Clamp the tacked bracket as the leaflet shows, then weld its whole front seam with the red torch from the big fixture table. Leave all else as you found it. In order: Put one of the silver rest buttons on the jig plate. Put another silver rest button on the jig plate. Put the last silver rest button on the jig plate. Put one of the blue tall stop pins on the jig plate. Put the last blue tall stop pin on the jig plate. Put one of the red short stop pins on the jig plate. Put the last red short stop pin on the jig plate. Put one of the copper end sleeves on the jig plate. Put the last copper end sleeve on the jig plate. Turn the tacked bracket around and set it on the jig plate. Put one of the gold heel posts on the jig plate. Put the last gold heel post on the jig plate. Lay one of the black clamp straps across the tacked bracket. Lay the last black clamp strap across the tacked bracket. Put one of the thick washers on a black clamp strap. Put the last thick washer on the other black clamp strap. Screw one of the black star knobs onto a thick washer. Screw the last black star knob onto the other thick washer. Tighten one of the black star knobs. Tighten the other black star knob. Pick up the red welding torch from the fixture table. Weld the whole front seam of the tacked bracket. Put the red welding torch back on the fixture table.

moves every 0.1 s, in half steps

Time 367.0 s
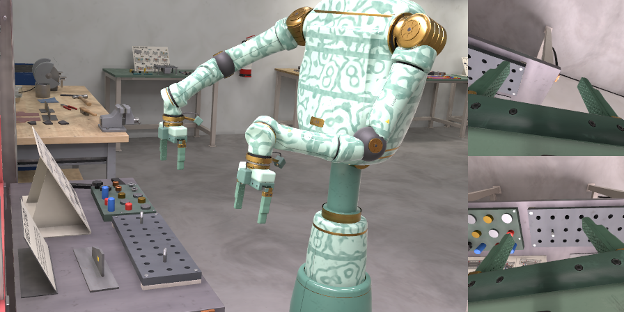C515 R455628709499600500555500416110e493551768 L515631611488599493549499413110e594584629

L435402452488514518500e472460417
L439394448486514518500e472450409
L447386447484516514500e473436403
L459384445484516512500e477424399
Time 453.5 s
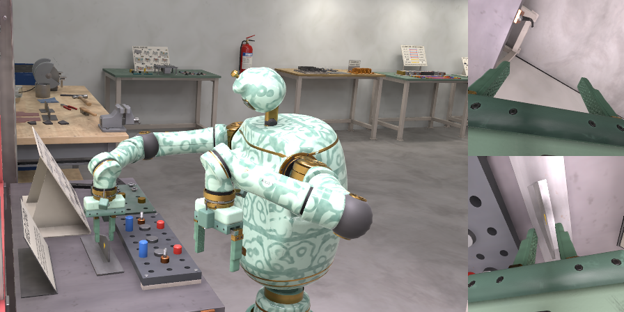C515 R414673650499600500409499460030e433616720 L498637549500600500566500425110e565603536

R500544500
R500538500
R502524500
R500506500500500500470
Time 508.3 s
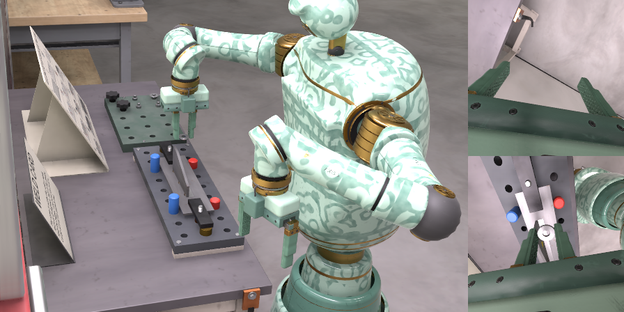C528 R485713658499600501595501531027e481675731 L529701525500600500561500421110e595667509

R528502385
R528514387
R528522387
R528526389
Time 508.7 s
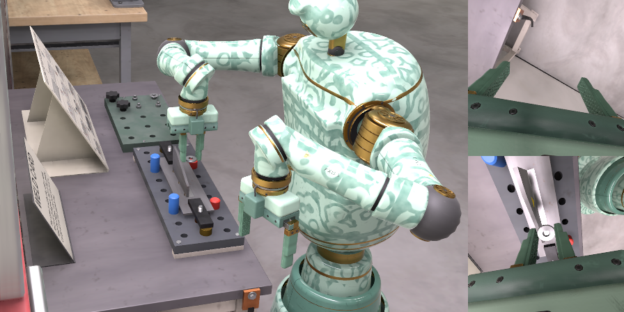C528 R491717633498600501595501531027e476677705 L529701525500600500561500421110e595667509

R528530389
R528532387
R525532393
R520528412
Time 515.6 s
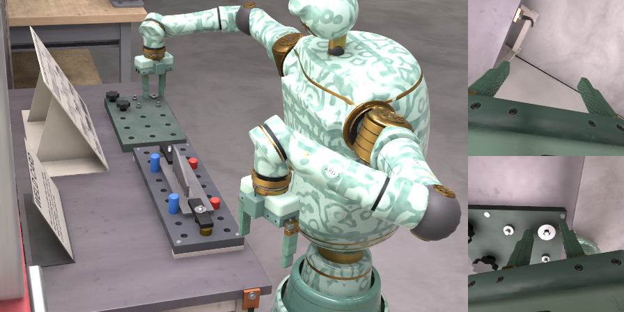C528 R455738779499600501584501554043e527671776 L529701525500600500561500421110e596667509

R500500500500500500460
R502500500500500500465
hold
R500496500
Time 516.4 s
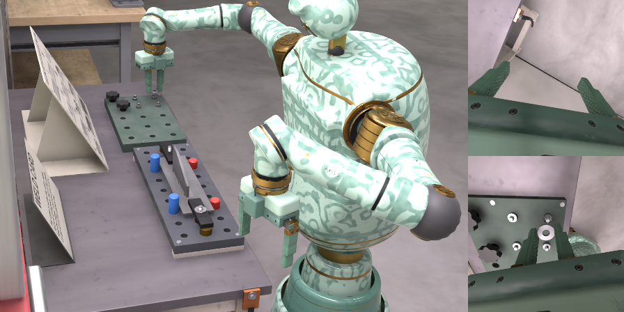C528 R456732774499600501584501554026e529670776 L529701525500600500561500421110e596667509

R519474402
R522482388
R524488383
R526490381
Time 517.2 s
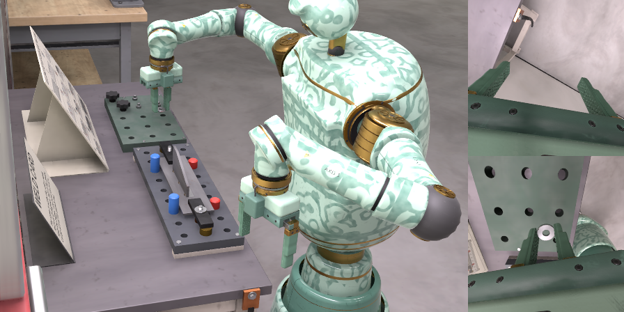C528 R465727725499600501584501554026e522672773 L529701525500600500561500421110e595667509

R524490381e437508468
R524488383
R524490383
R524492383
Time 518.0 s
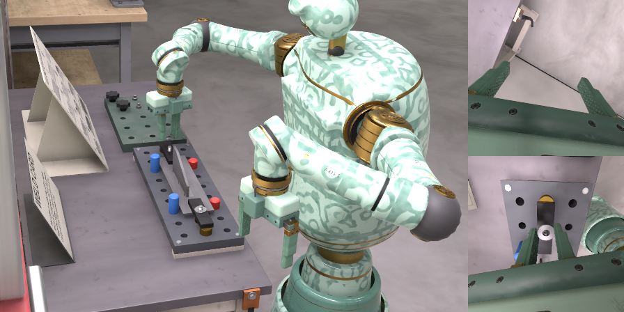C528 R474725678499600500584501554026e492677750 L529701525500600500561500421110e595667509

R509510465
R503504488
R502500500498500500500
hold
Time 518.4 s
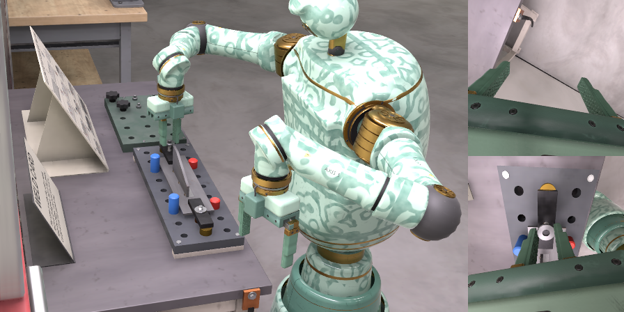C528 R475726676499600499584502554026e490678747 L529701525500600500561500421110e596667509

R500500500
R500506502
R502512504
R502516504
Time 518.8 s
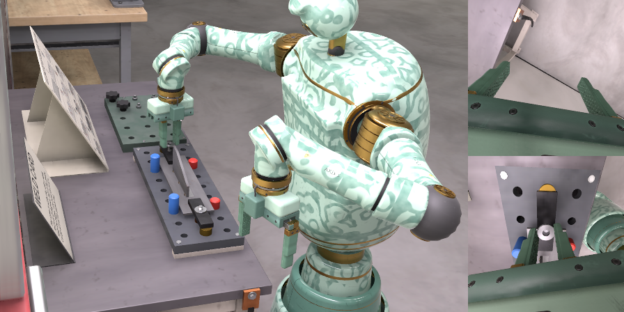C528 R475728676499600499584501554026e490679747 L529701525500600500561500421110e596667509

R500518502
R500516502
R502514502
R502508500
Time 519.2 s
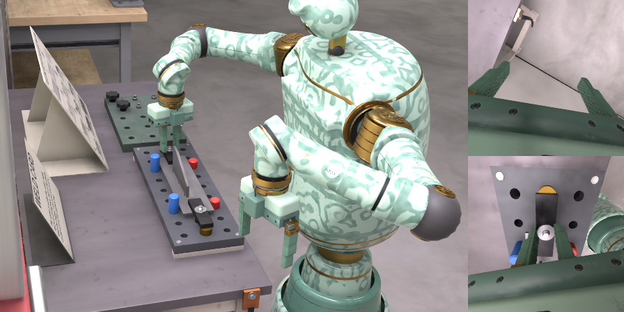C528 R475731676499600499584501554026e491681748 L529701525500600500561500421110e596667509

hold
hold
R500502500500500500514
hold
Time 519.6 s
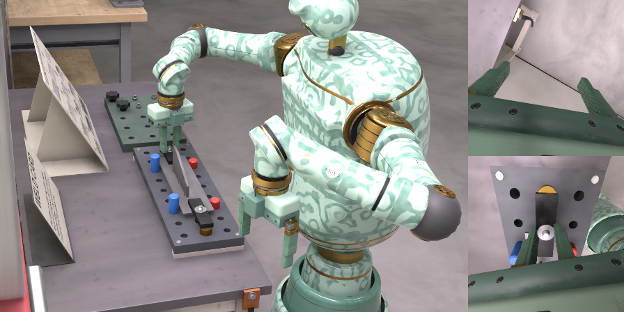C528 R475731676499600499584501554038e490681747 L529701525500600500561500421110e596667509

hold
hold
R499486506498500500512
R493462515
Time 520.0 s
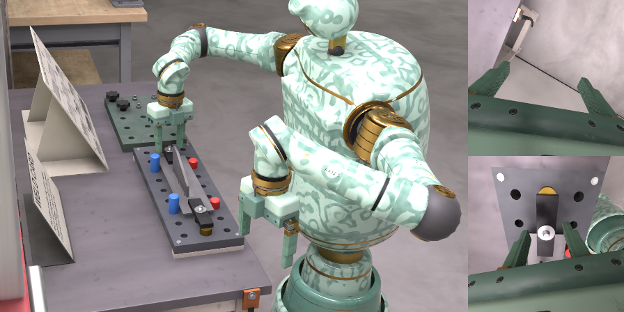C528 R474730677499600499584502554052e491680748 L529701525500600500561500421110e596667509

R479458538500496500500
R460476574500492500500
R449494599500490500500
R443500607500490500500
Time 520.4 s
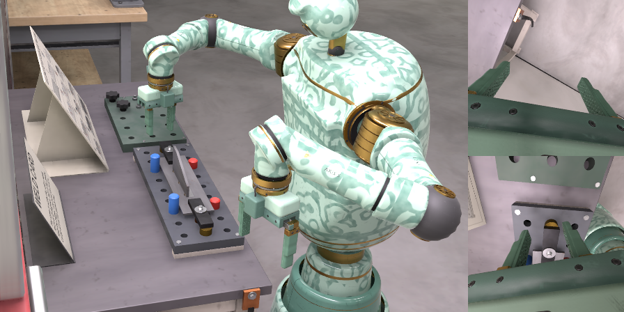C528 R466725693499600498581502559052e498676757 L529701525500600500561500421110e596667509

R443502607502490500500
R443504607502490500500
R443504607500490500500
R444506609500490502500
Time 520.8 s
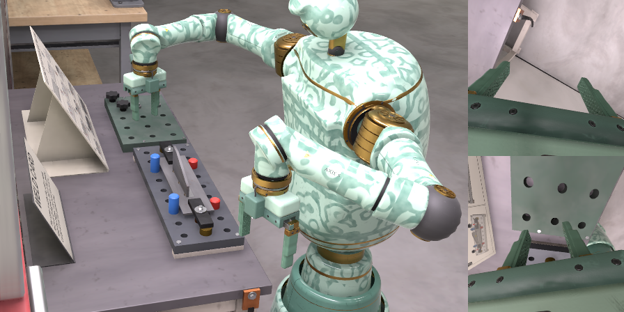C528 R454726716500600498576501565052e507674765 L529701525500600500561500421110e596667509

R443506607502490502500
R441506608502490502500
R442508610502490502500
R444512609502490502500
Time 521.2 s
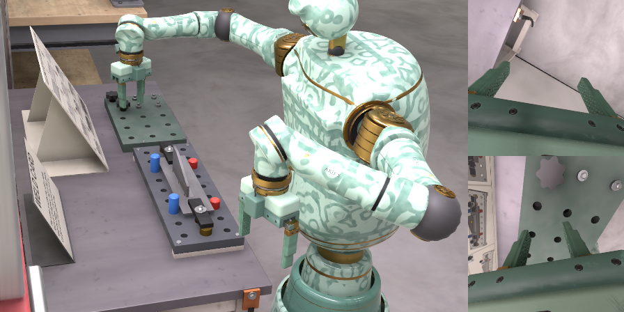C528 R442728739500600499571501570052e510674767 L529701525500600500561500421110e596667509

R450516595502490502500
R458518574502492502500
R474514545
R488508519
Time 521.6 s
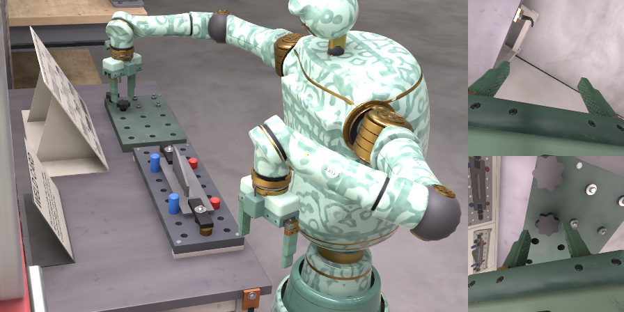C528 R434731753500600499568501574052e507675765 L529701525500600500561500421110e596667509

hold
hold
hold
R502508502502498500500
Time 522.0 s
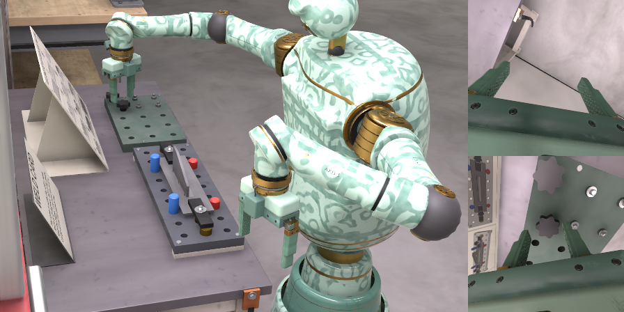C528 R434731753499600500568501574052e506675764 L529701525500600500561500421110e596667509

R504516504
R504528502
R502532502500500502500
R500522500
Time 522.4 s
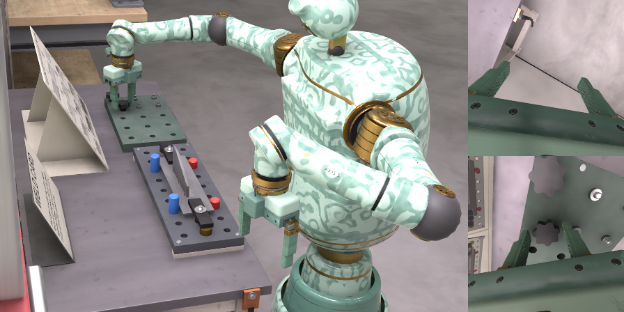C528 R435737754499600501567500574052e507676764 L529701525500600500561500421110e596667509

R500506500500500500460
R500500500500500500460
R500498500500500500462
hold
R502496500
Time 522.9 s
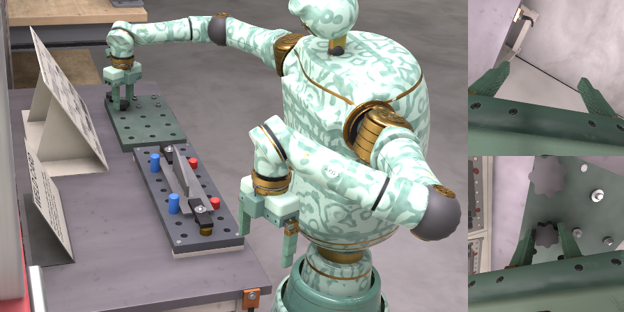C528 R434738754499600501567500574038e507677764 L529701525500600500561500421110e596667509

R502484500
R503468494
R515458465500494500500e505480506
R530456429500488500500
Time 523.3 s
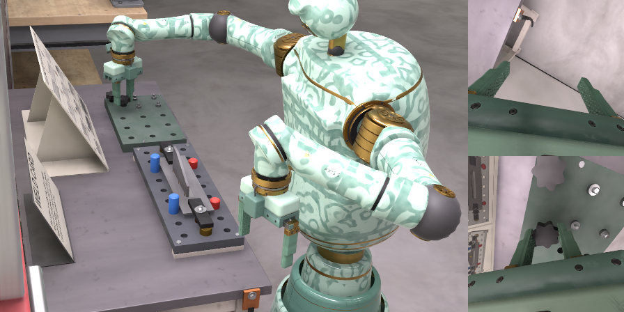C528 R436732751499600501566500575038e508674765 L529701525500600500561500421110e596667509

R544464404500486500500
R548472391500484498500
R550474387500484498500
R550474385498484498500
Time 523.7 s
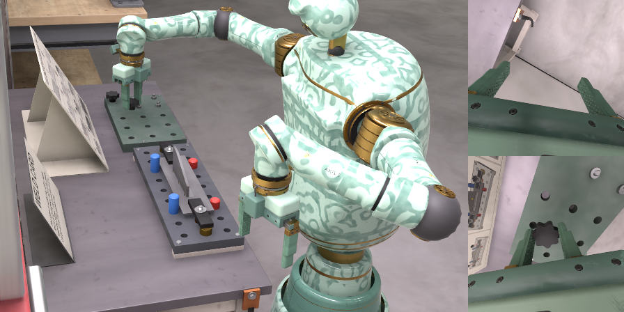C528 R445725729498600501557500582038e508673766 L529701525500600500561500421110e596667509

R552474383498482498500
R550474387500482498500
R550474387500482498500
R550476385498482498500
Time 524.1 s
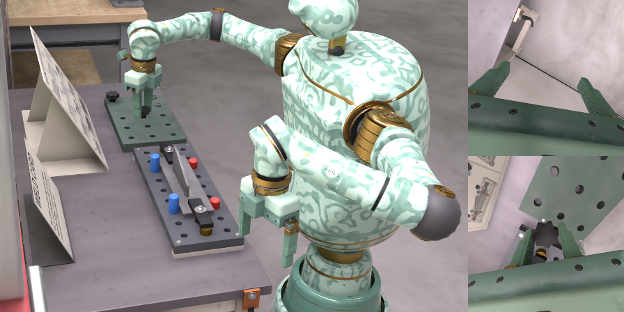C528 R455720704498600501546500589038e501672760 L529701525500600500561500421110e595667509

R550476385498482500500
R550474385498484500500
R550474385500484498500e443488429
R550476385500482498500
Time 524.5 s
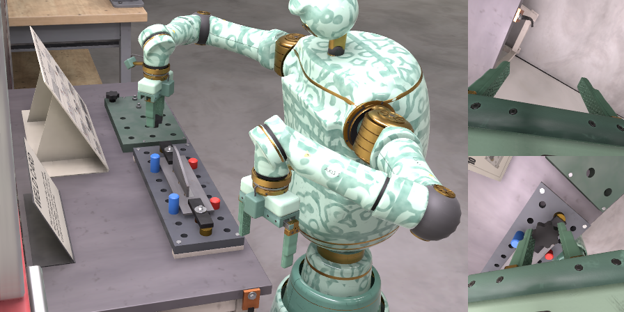C528 R466715680498600501535500594038e490671747 L529701525500600500561500421110e595667509

R550476385498482498500
R550478385498484500500
R550486385498484500500
R550496385498482500500
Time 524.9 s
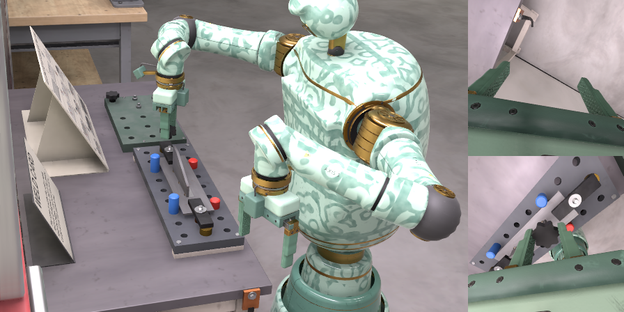C528 R476711655498600501523500597038e479669726 L529701525500600500561500421110e595667509

R550508385498482498500
R550518385498484500500
R548526387498484500500
R550532387498482500500
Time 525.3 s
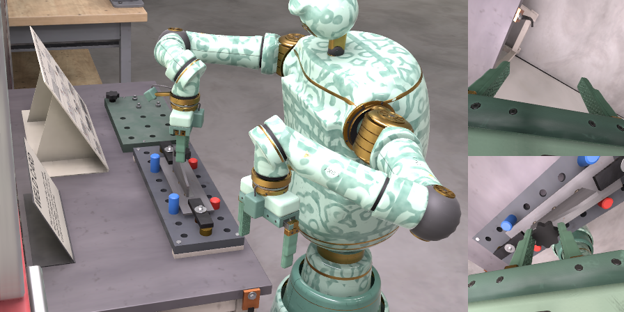C528 R486714631498600501510500599038e475671701 L529701525500600500561500421110e595667509

R548534387498482500500
R548534391498484500500
R540532410498486500500
R530528433498490500500
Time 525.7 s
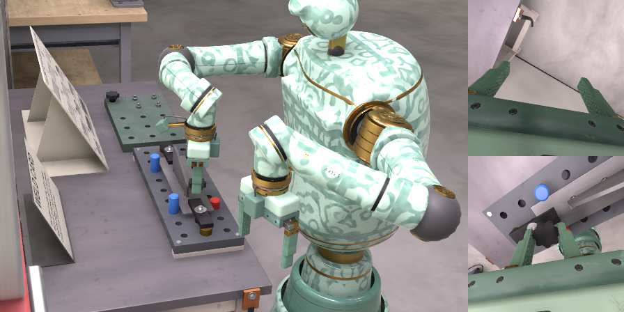C528 R496721609498600501498499600038e479674679 L529701525500600500561500421110e595667509

R515516463498494500500
hold
hold
hold
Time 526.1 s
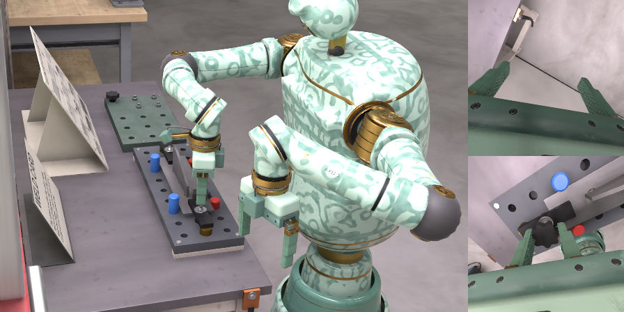C528 R498723604498600500496500600038e480675674 L529701525500600500561500421110e595667509

R500506500
R500514500
R500516502
R500514502
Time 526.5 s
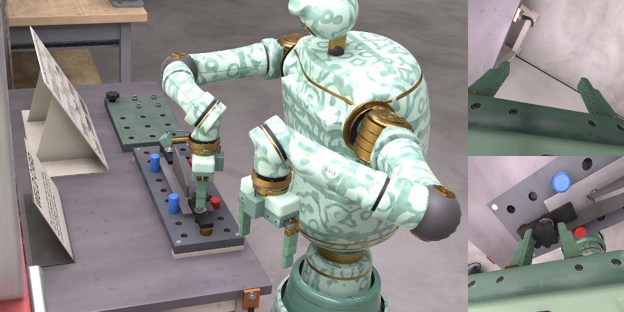C528 R497726604498600500496500600038e480676674 L529701525500600500561500421110e596667509

R502508500
R500502500
hold
hold
R500502500498548498500e502524502
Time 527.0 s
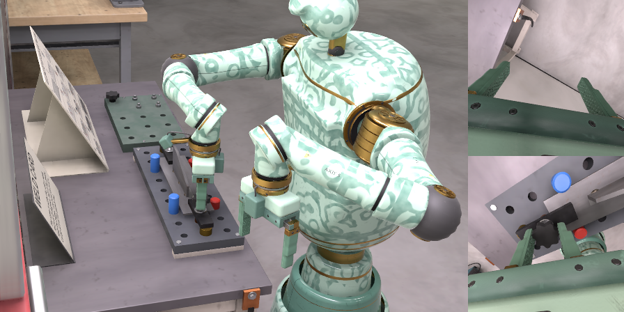C528 R498726604498600500496500600038e480677674 L529701525500600500561500421110e596667509

R500502500496596498500
R500502500496616500500
R500502500496618500500e502526502
R500502500496620500500e500514502
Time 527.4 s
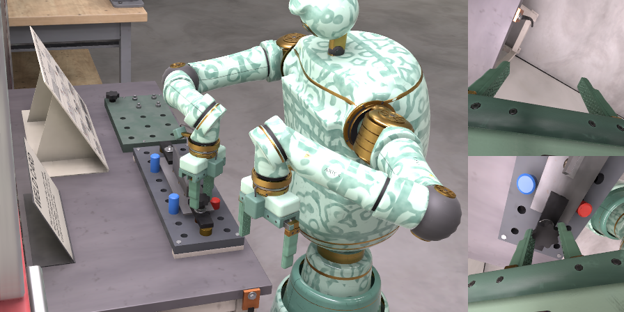C528 R498726604499600500566501575038e481683674 L529701525500600500561500421110e596667509

R500502500496620500500
R500502500498620500500
R500502500498610500500
R500502500498570502500
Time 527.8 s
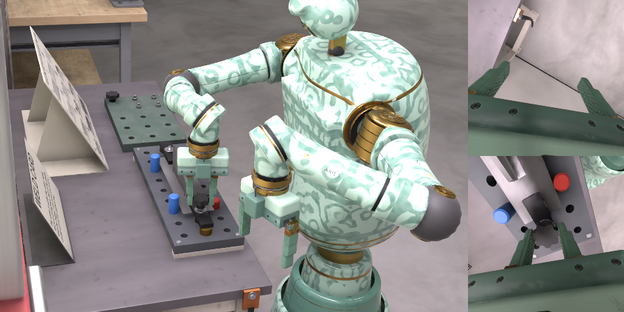C528 R498726604499600499600501499038e482687674 L529701525500600500561500421110e596667509

hold
hold
hold
R500502500500502502512
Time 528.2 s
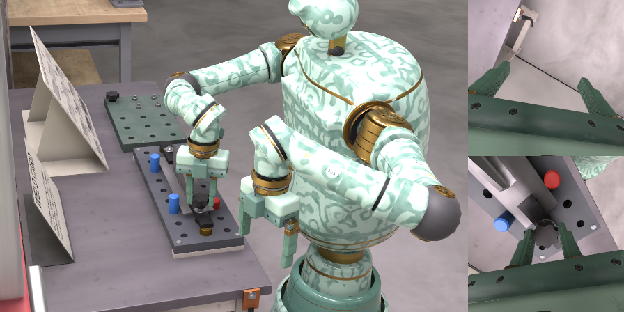C528 R498726604499600499599501487038e482688674 L529701525500600500561500421110e595667509

hold
hold
R500500500498500500500
R500484502
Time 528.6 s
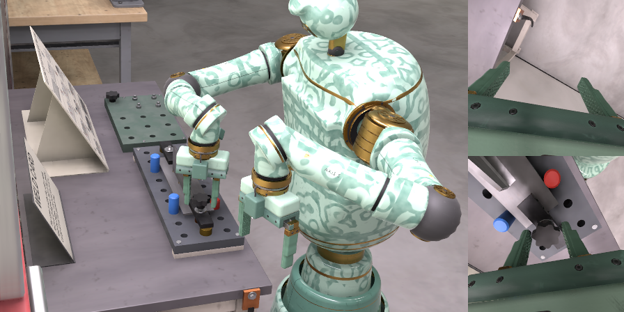C528 R498727604499600499599501487050e482689674 L529701525500600500561500421110e596667509

R498456504
R488448527500490500500
R472464567500474500503
R455484598500462500500
